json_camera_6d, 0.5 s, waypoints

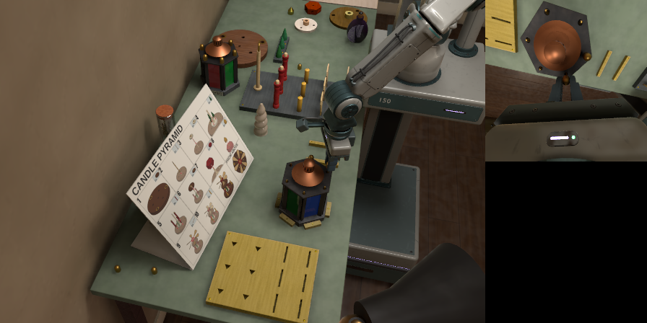R 228 5 1281, 0 64 76, -10 -76 64, 14. Base. Camera 1145, 0 -65 -76
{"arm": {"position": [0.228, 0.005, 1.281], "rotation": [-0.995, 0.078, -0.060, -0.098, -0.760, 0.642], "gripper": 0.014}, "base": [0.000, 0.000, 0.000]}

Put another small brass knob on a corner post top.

{"arm": {"position": [0.228, 0.008, 1.286], "rotation": [-0.995, 0.078, -0.059, -0.098, -0.761, 0.642], "gripper": 0.000}, "base": [0.000, 0.000, 0.000]}
